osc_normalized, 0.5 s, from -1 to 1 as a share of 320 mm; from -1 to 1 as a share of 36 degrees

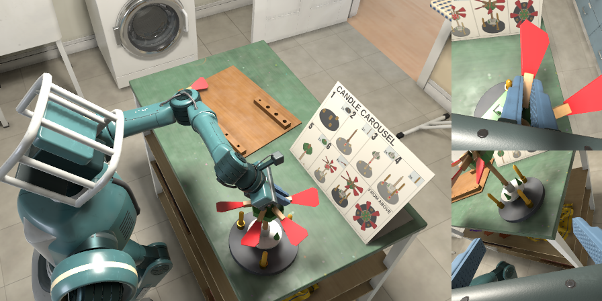R 318 -363 215, 57 65 -50, 58 -75 -31, 110. L 535 -101 245, 66 -11 -74, -18 -98 -2, 11. Base. Camera 224 -644 1180, 17 61 -77, 96 -27 0

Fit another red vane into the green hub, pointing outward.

[0.000, 0.000, 0.000, 0.000, 0.000, 0.000, -1.00, -0.008, -0.041, -0.007, 0.001, 0.060, -0.517, 1.00, 0.000, 0.000, 0.000]
